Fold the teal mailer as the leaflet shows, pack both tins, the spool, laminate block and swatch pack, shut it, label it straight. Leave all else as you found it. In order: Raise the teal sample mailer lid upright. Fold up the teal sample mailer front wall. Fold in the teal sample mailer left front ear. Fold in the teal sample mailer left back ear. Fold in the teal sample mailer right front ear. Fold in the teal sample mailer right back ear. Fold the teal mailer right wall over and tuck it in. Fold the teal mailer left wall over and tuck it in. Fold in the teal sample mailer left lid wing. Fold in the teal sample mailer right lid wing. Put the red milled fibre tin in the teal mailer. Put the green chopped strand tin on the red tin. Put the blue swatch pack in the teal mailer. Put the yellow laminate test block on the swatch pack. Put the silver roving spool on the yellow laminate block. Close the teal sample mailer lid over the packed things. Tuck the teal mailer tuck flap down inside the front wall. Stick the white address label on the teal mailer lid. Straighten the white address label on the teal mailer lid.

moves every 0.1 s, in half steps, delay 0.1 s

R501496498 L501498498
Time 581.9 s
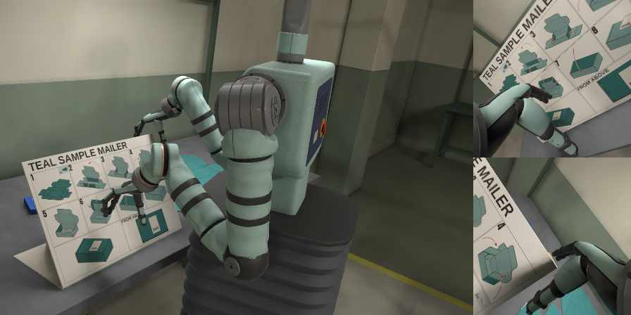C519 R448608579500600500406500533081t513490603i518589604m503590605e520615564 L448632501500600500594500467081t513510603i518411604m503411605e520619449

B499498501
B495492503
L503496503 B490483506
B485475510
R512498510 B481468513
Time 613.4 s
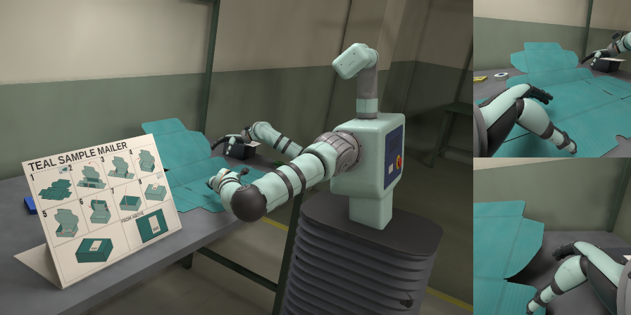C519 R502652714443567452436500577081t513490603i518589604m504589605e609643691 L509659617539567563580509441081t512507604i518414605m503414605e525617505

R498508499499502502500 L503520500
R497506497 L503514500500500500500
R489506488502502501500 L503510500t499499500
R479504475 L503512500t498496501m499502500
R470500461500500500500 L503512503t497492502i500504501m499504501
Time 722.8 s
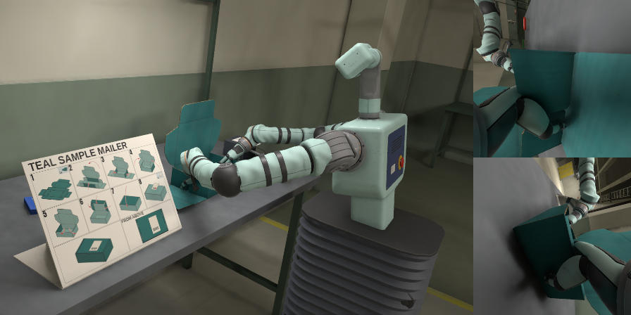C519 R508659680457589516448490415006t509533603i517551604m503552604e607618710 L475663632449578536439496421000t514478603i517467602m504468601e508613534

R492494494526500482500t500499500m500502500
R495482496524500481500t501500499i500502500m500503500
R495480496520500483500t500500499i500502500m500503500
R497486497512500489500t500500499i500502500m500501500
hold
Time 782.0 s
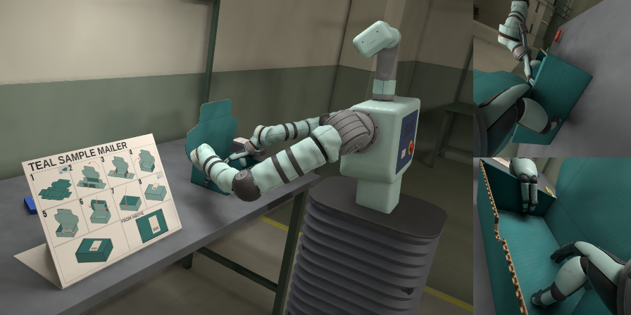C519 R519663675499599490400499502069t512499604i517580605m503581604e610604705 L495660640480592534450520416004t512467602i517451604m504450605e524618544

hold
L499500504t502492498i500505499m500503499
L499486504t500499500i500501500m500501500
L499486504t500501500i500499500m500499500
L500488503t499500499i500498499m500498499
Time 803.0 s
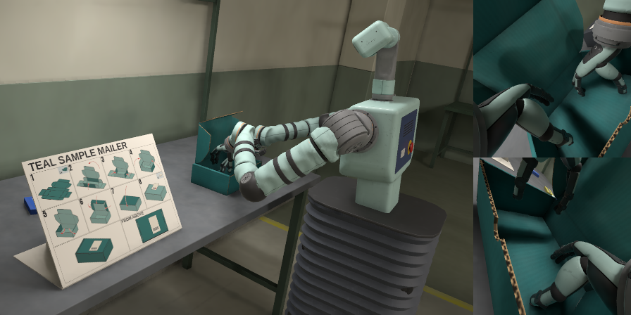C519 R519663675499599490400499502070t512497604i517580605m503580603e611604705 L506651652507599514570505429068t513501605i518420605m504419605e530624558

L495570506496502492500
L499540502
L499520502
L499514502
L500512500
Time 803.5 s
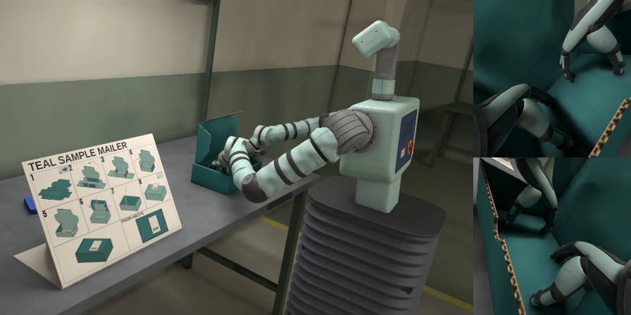C519 R519663675499599490400499502070t512498604i517580605m503580603e611604705 L505662653510599512570502429069t513502605i518420605m504420605e532626559

L500514500
hold
Lm500499501
hold
Lm499498501
R504514498t501504501i500497501m501496502
R504486498t501514501i500491501m501493502 L501514498t500499500
R504452501497498500500t501525499i500484500m501489501 L501516498
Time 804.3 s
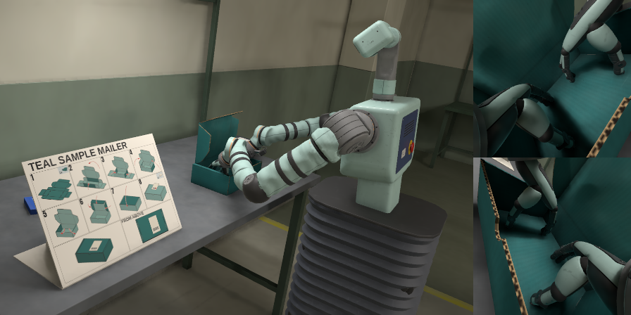C519 R520662675499599490400499502067t512500605i517579606m503581604e611604705 L505662654510599513570502429070t512503605i518420605m503421604e532626559

R511424509489498504500t502530496i500480499m500488499 L501518498m500497502
R520420514481500507500t502527494i500481497m500486498 L503520497
R518436516482500509500t499494501i500503500m500498501 Lt501497500m499495502
R508468509i500505500m500497501
Ri500506501
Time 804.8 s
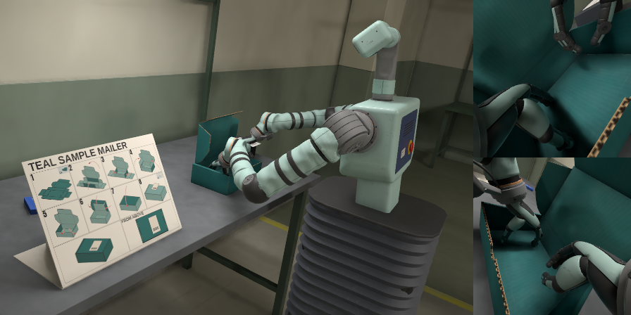C519 R523646677494598479400494502025t514526603i517561605m504566605e617597712 L505662653509599513570503429070t512503604i518420605m503420605e532626559

R497500500t500494500 Lt501497500m500495502
L498500499500500500500
Lt501497501
L499502502t500500501
hold
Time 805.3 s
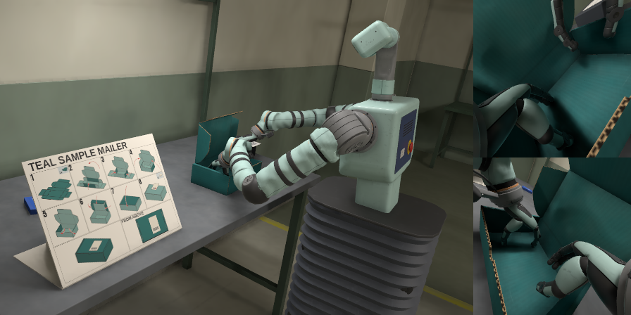C519 R523646678494598479400495502036t513515604i517563605m504564605e618597712 L504662654508599513570504429069t513500604i518420605m503419606e532626558

R503496497 Lt500501500
Lm500495500
R505488507495506503500 L501506498t500497500i500503500m500499499
R510476516489512507500 L503514497497500497500t500492501i500506501m500501499
R513470522487514510500 L504520495495500496500t500489501i500507501m500503500
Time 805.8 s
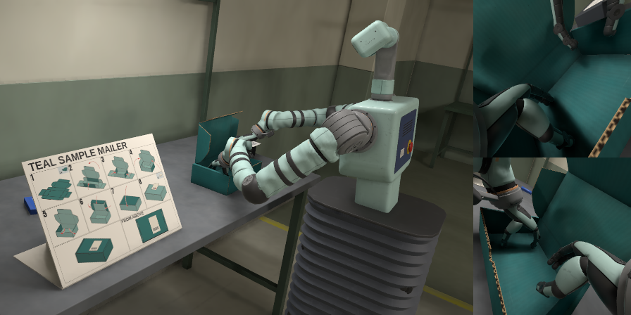C519 R523644679492597476400493506036t513515604i517563605m504564605e620596714 L505662654509599513570503429069t513501605i518421605m503417606e532626559

R513470522485516508500 L502526494495500496500t500492501i500503501
R511476525485522508500 L502528494t500495501i500499500m500503501
R509488529485528508500 Lt500498500i500497500
R508494531485532508500
R508494531485532508500 Lt500497500
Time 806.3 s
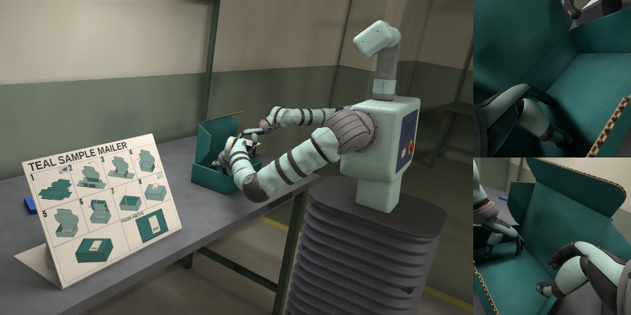C519 R527637685477591467405486528036t513515604i517563605m504564605e630598716 L505662653510599511570501428067t513499605i518424606m504415604e532626559

R509494529487532510500 Lt500498500
R509494529487532510500 Lt499499500i500499499
R507494529485534508500 Li500498499m499503501
R507494529485534508500 Lt499500500
R508494528487532510500 Li500498500
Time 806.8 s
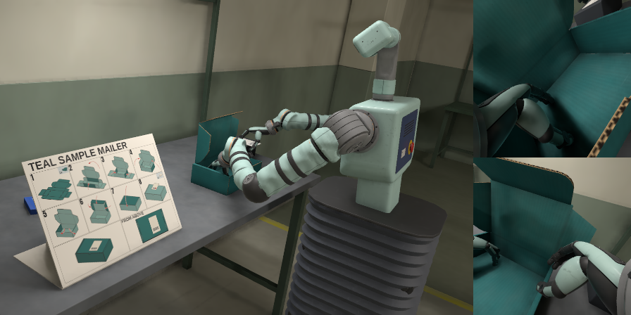C519 R529636694459584464420485558036t513515604i517563605m504564605e638606714 L505662653510599512570501428068t513500604i518422605m504415604e532626559

R509494526488532508500 Lt500501500
R511494527488532508500
R508494528487532510500
R506494526485532508500
R508494528486534507500
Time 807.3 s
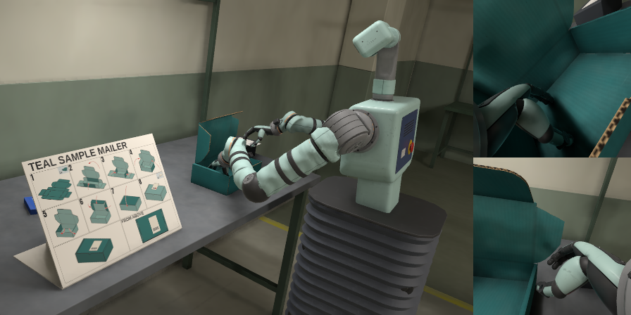C519 R531634702442575469442489581036t513515604i517563605m504564605e643614710 L505662653510599511570501428069t513500604i518420606m504416604e532626559

R509494526488534508500
R508494525487532510500
R506494526487532510500e500524482
R506494526486532507500
R496494526490512505500 Li500499500
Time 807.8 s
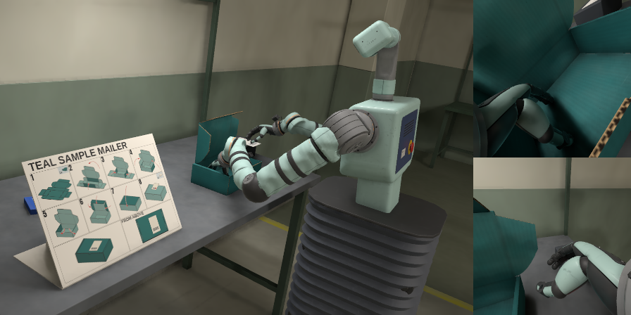C519 R534632710428566480471497596036t513515604i517563605m504564605e644621704 L505662653510599511570501428069t513500604i518420606m504416603e532626559

R479498524496486502500
R471500525499468502500
R471498525500464500500
R471496525500462500500
R471496525500462500500
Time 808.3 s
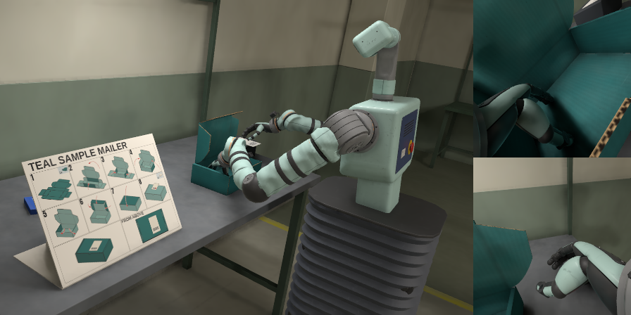C519 R528632717432564464454501589036t513515604i517563605m504564605e642610712 L505662653510599511570501428070t513500604i518419606m504416603e532626559

R478496520502474501500
hold
R499496502
Re500492503
hold
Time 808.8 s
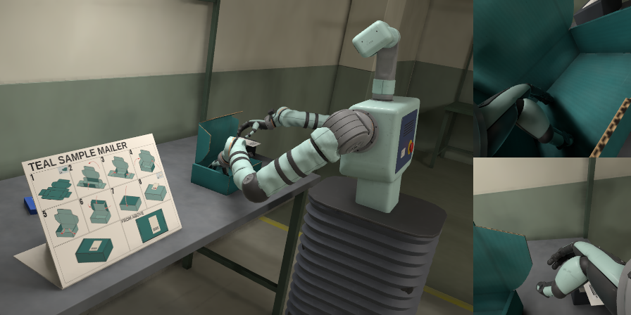C519 R525632720438564454441500581036t513515604i517563605m504564605e640603715 L505662653510599511570501428070t513500604i518419606m504416603e532626559

hold
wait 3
R497498497
hold
hold
R484500494500488500500
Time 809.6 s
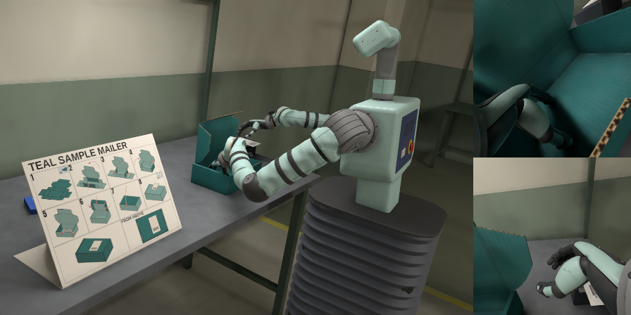C519 R525631720438564454441500581036t513515604i517563605m504564605e640603715 L505662653510599511570501428070t513500604i518419606m504416603e532625559

R472502492500478500500
R471500494500476500500
R472498490499476502500
R469498471499482502500
R475498452500490500500
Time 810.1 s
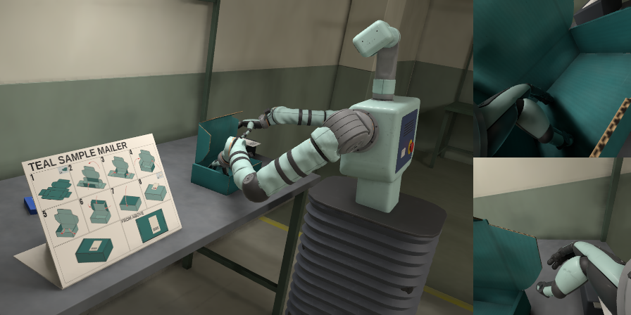C519 R518632715448563442426500567036t513515604i517563605m504564605e631599715 L505662653510599511570501428070t513500604i518419606m504416603e532625559

R511498447
R550498451
R554500452500506497500
R536500454500512497500
R513498463500514500500m500498500
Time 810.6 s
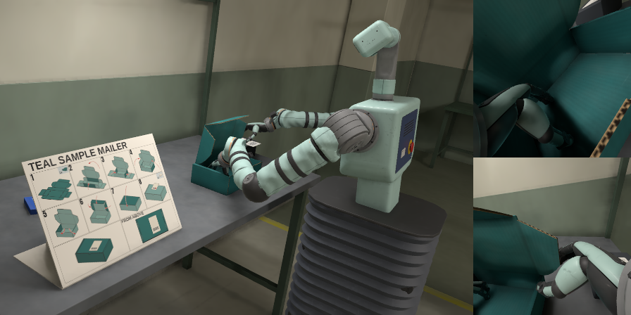C519 R527632703447564444428500569038t513515604i517566606m504566605e640602716 L505662653510599511570501428070t513500604i518419606m504416603e532625559

R495496472500514500500m500497500
R489494470501516498500i501496499
R487492463501518498500
R484492455501522498500i501495499
R480492452501526498500e463544466
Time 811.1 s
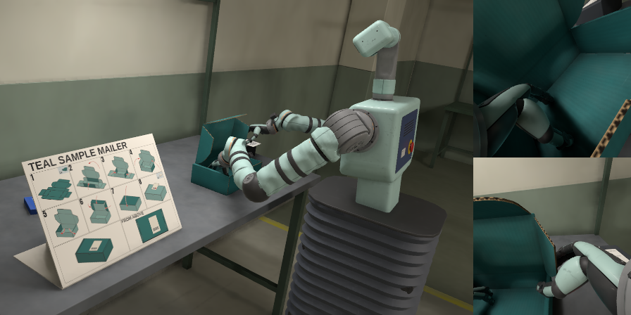C519 R525631695438565455441500581037t513515604i517566605m504563605e637613710 L505662653510599511570501428070t513501604i518419606m504416603e532626559

R483492467501518498500i501494500m500501500
Ri501494500
Ri501494500
hold
R497500495
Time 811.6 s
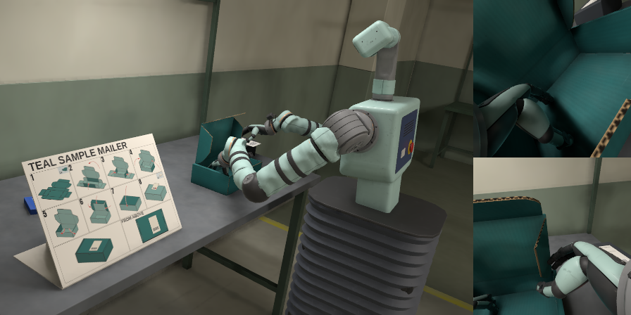C519 R523630691435565461448500586035t513515604i518563605m504564605e634616707 L505662653510599511570501428070t513500604i518419606m504416603e532626559

R494500492500502500500
R483498480501512498500
R470496467500524497500
R459496465500530497500i500498500
R454498471503532497500i500499500
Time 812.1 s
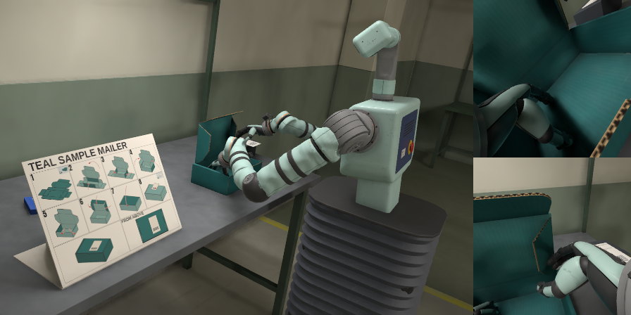C519 R518629687430566471462501593034t513515604i518560605m504564605e625622699 L505662653510599511570501428070t513500604i518419606m504416603e532626559

R452500480503532497500i500501500
R454500487501532498500i500502500
R455500494501534498500i500503500e436500446
R459500499501534498500i500503500e438494450
R465500501500530500500i500503501e450494457
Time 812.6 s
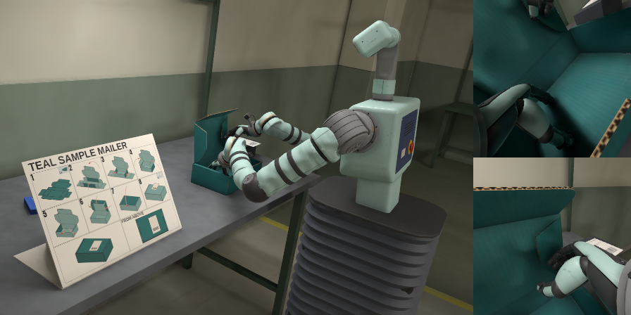C519 R506629685426567495493500600034t513515604i518561605m504564605e607624684 L505662653510599511570501428070t513500604i518419606m504416603e532626559

R475500502500522500500i500504501
hold
R501500498i501503500
R535500493501492498500i501503500
R567500492500484497500
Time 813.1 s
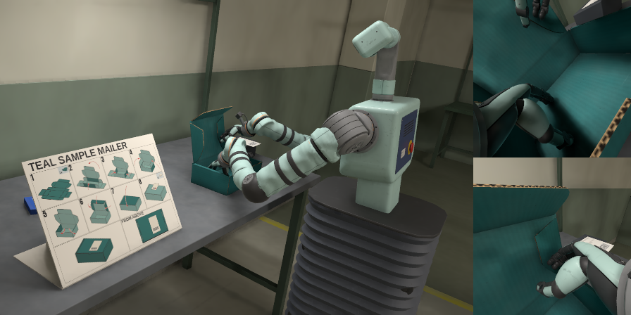C519 R506629684426567500500500600036t513515604i518563605m504564605e606625681 L505662653510599511570501428070t513500604i518419606m504416603e532626559

R578502514498478499500e583522547
R573504538500474497500e590500571
R558508562500472497500e590480582
R540510576500474497500i500499500e582466580
R521506552500484497500
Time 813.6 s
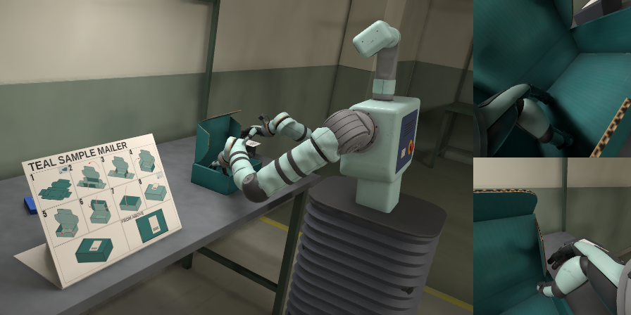C519 R524631695429568484478500598037t513515604i518565605m504564605e628624698 L505662653510599511570501428070t513500604i518419606m504416603e532626559

R507500516500494500500
R500498500500498500500i500499500
hold
hold
hold
hold
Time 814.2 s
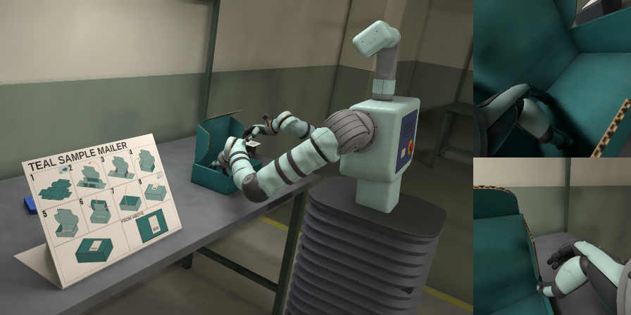C519 R525631698429568482475500597036t513515604i518564605m504564605e631623700 L505662653510599511570501428070t513500604i518419606m504416603e532626559

R538496498501498496500t500494501i500505500m500505500 L502506494t500501500
R576494497504496493500t500488501i500511500m500511500 L502484494t500502500i500499500
R576500488509492484500t500484500i500516500m500516500e553492518 L503448497t499504500i500498500m499502502
R562508479512488473500t500483500i500516500m500517500e527484518 L504416498i500498500
R555514476514486468500e515484513 L512408492
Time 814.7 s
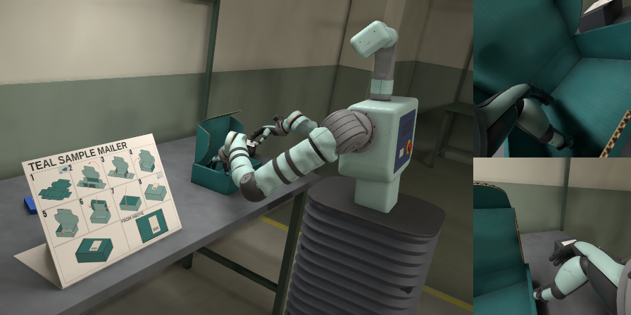C519 R540632696439577482469498595068t513499605i518580606m503580606e641622703 L505653653511599511570501429074t513504604i518418606m503417605e530624559

R553516474516484466500 L520412483t500501500
R552518476516484466500 L521434457500500500500
R552518476514486468500 L517458430502498501500
R550516475514486468500 L515468421503498503500
R550516475516484466500 L515472418500498503500
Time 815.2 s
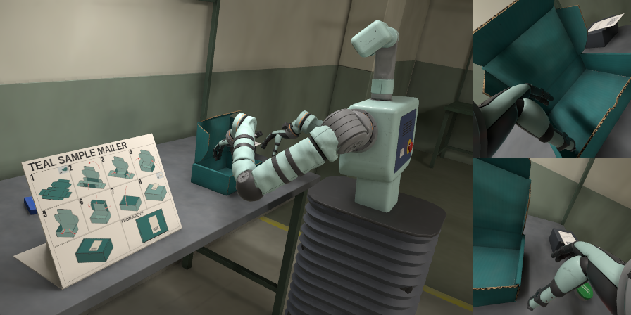C519 R555637690467594488456496589079t513494604i518585606m503585606e644620705 L510637640509599513571503429075t513505604i518417606m503417606e527622549

R552516473516484466500e496494505 L515472418500498503500
R552518476514486468500 L516472419500500503500
R552518476514486468500 L518472421500500503500
R548516478513486469500 L515474426500498503500
R529510485510490479500 L510482454
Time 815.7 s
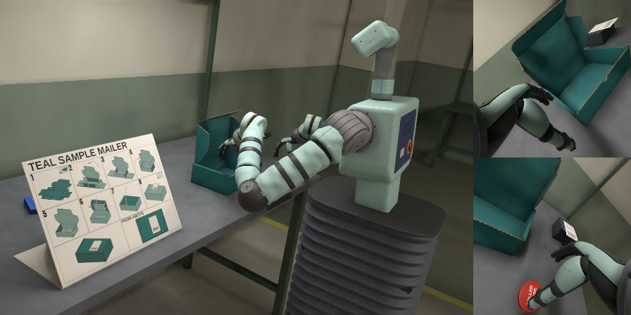C519 R570643684496600499443499582079t513494604i518585606m503585606e645621705 L514629618505599515571507430075t513505604i518417606m503417606e529621529

R511502493 L504494483
R503500500500500497500
hold
hold
hold
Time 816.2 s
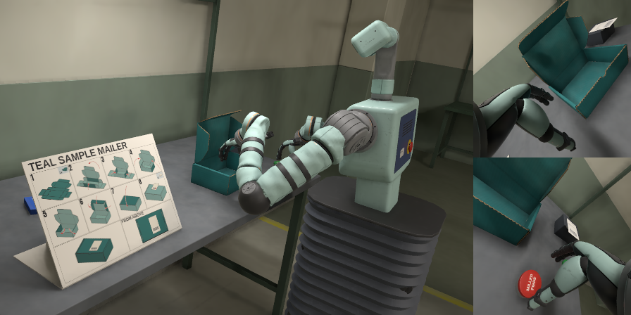C519 R571643683500600500441500581079t513494604i518585606m503585606e644621704 L514629616505599514572506430075t513505604i518417606m503417606e529620527

R504496498 L503496497
R505496497 L503496497
R504498498
L501498498
hold
hold
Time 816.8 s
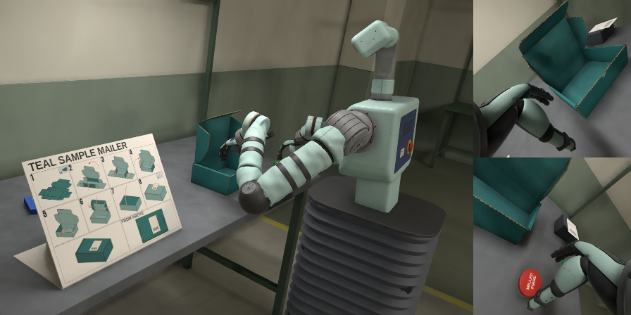C519 R571643683500600500441500581079t513494604i518585606m503585606e644621704 L514629616505599514572506430075t513505604i518417606m503417606e529620527

R504526498
R505554497
R505554497
R504542498
R503524500
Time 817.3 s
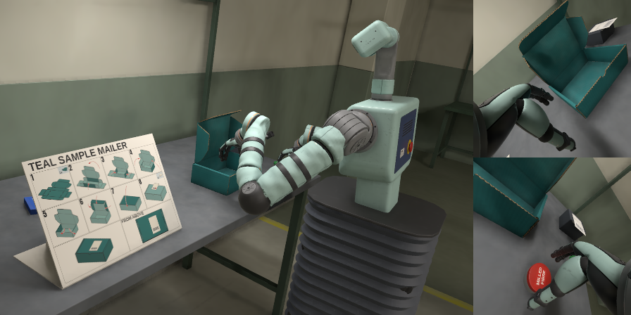C519 R572655683500600500441500581079t513494604i518585606m503585606e648623703 L514629616505599514572506430075t513505604i518417606m503417606e529620527

hold
hold
hold
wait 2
R500496500e495494506
hold
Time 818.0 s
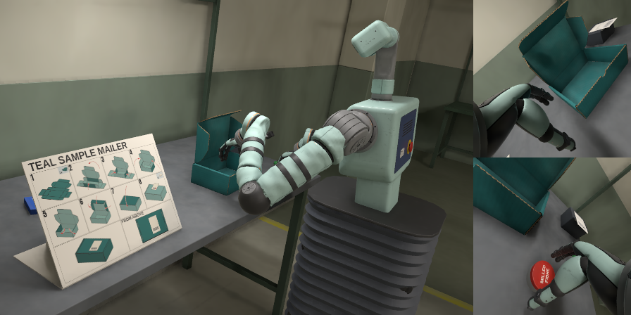C519 R572656683500600500441500581079t513494604i518585606m503585606e649622703 L514629616505599514572506430075t513505604i518417606m503417606e529620527

hold
hold
R501514498t500506500i500495500m500495500
R501530498t500511500i500489500m500490500
R501526498t500511500i500489500m500489500
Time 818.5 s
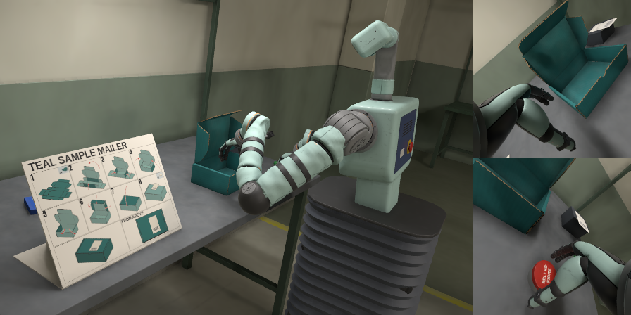C519 R572659683500600500441500581068t513499605i518579606m504581606e649622703 L514629616505599514572506430075t513505604i518417606m503417606e529620527

R501516498t500510500i500490500m500489500
R500508500t500511500i500490500m500488500
Rt500501500i500501500m500498500
Rt500508499i500497499m500499499
Rt501520497i499490499m500496499
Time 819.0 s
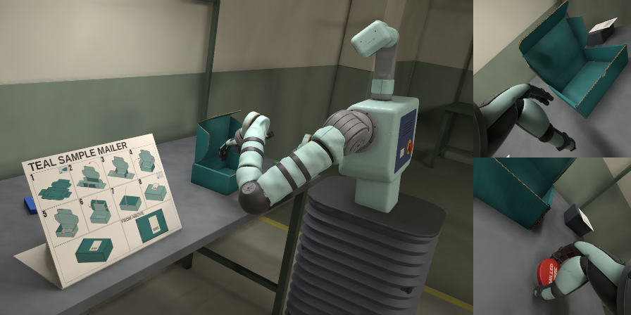C519 R572662683500600500441500581050t513508605i518570606m503571606e649623703 L514629616505599514572506430075t513505604i518417606m503417606e529620527

Rt502529494i499482497m500491498
Rm500490498
Rt502528493i499480496m500486497
R501486498
R501472498
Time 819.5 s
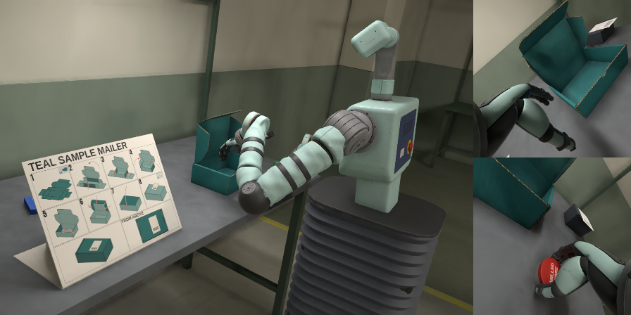C519 R572661683500600500441500581045t513511605i517568605m503570605e649623703 L514629616505599514572506430075t513505604i518417606m503417606e529620527

R501454498m501488498
R498438499e482494506
R484426497e461494503
R470420495e440498496
R458420493500498500500e427494496
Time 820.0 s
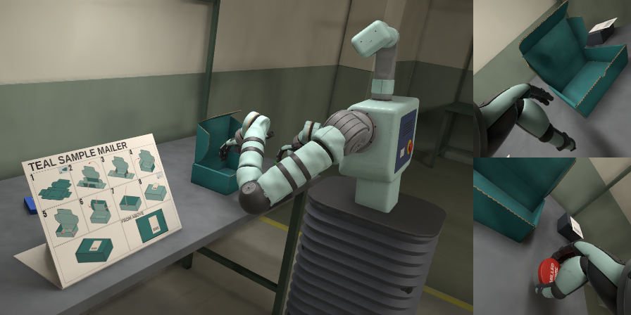C519 R568644682500600500441500581045t514511605i517568605m503570605e641622703 L514628616505599514572506430075t513505604i518417606m503417606e529620527

R450430491500496500500t500529493i500481497e424472509
R434460488500488500500e427466509
R419486487500480500500e436480495
R412498486500476500500e439488485
R409498486502474501500
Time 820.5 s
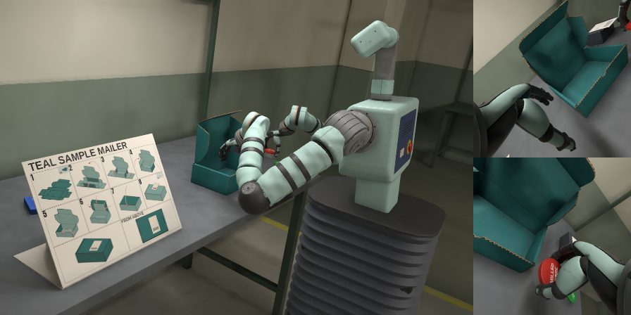C519 R548635680501600500431501572045t512512605i518568605m503570605e622616703 L514629616505599514572506430075t513505604i518417606m503417606e529620527

R409500486500474503500e443492478
R409500486500476503500e444490476
R409500486500476503500
R415500486500476503500
R450500491
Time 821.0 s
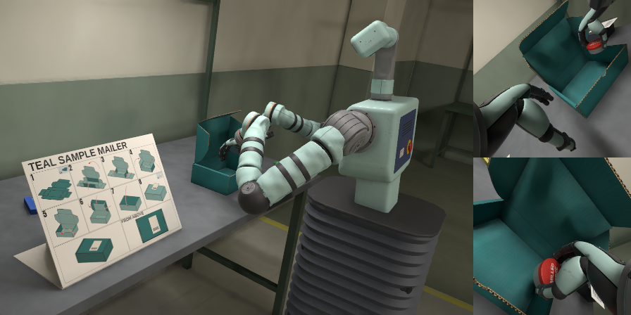C519 R523636676502600500416501555045t512512605i518568605m503570605e606611697 L514629616505599514572506430075t513505604i518417606m503417606e528620527

R486498498499494504500t503529493
hold
hold
hold
hold
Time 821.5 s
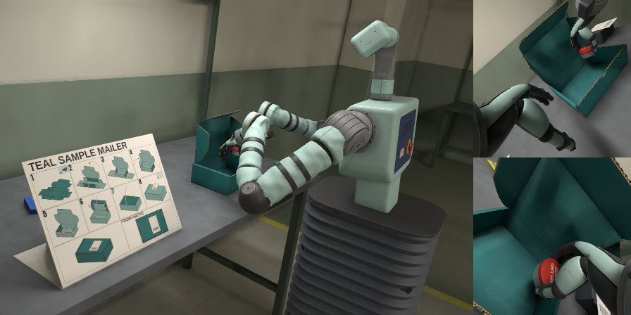C519 R521636675500600500415500553045t512511605i518568605m503570605e605611696 L514629616505599514572506430075t513505604i518417606m503417606e529620527

hold
hold
hold
R495534506
R487570510
R489582507
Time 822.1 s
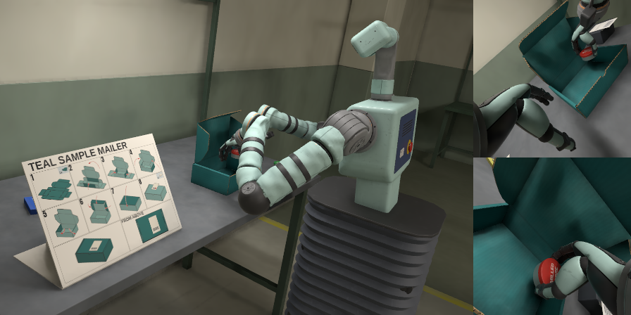C519 R519644677500600500415500553045t512511605i518568605m503570605e606613695 L514629616505599514572506430075t513505604i518417606m503417606e529620527

R496580505
R502562501
R503542500
R503526500
R501516498
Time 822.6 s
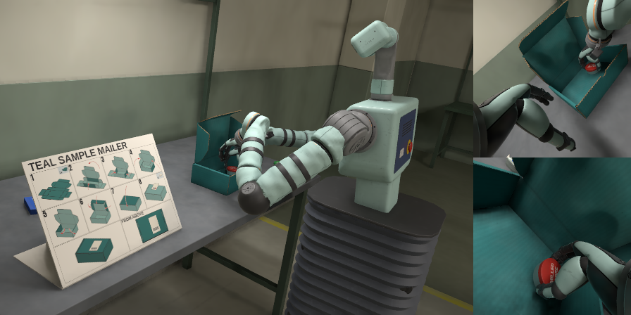C519 R518660677500600500415500553045t512511605i518568605m503570605e608618692 L514629616505599514572506430075t513505604i518417606m503417606e529620527

R501508498
R503502500
hold
R503498500t504529492
hold
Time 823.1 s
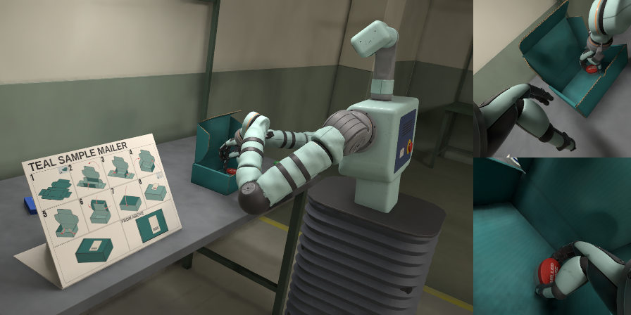C519 R518661677500600500415500553045t513511605i518568605m503570605e608618692 L514629616505599514572506430075t513505604i518417606m503417606e529620527

hold
Rt501515498i499490499m500494499
Rt499500500i500499500m500500501
Rt499499500i500501500m500501500
Rt499499500i500502500m500502500
